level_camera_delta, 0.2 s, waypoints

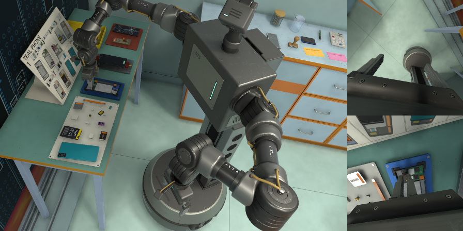R -255 1174 1110, 0 100 0, 13 0 99, 10. L 148 971 432, 0 100 0, -46 0 89, 110. Base. Camera 2011, 12 77 63, 99 -15 0

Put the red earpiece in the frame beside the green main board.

R501504500500500500497 L500500500 B500500500
